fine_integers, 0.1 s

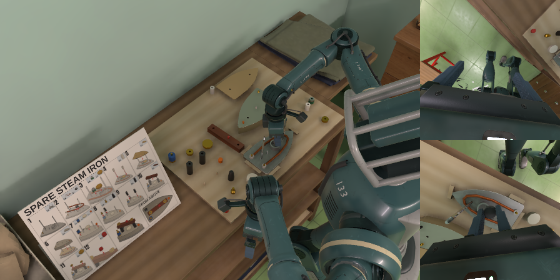R 320 -262 95, -16 -2 -99, -18 98 1, 25. L 299 186 266, 0 0 -100, 0 -100 0, 110. Base. Camera 245 739 1361, 18 -58 -79, -95 -31 0
32043,-26177,9497,2762,-29623,132,2538,29929,18625,26575,31410,24,18,11000,0,0,0

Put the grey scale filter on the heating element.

32645,-28048,7697,4559,-29425,410,2200,29947,18649,26555,31416,23,13,11000,-1,0,0
